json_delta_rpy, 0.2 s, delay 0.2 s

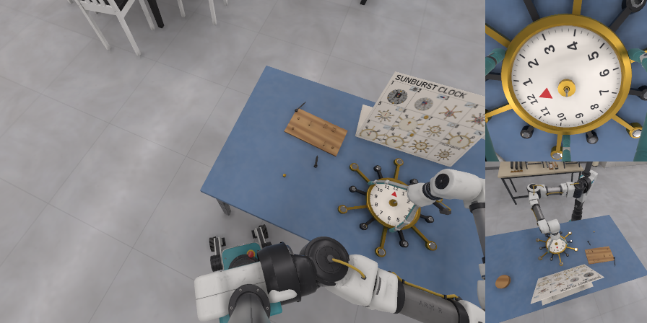R 164 -651 840, 0 0 -100, -1 100 0, 175, tips 0 -111 189, 96 57 189, -97 57 189. Base. Camera 134 -21 1754, 35 -8 -93, -22 -98 0

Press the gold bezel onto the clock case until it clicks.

{"arm": {"position": {"x": 0.0, "y": 0.5, "z": 13.2}, "thumb": {"thumb_x": 0.0, "thumb_y": -1.6, "thumb_z": -0.8}, "index": {"index_x": 1.2, "index_y": 1.2, "index_z": -1.0}, "middle": {"middle_x": -2.7, "middle_y": 1.3, "middle_z": -1.6}}}
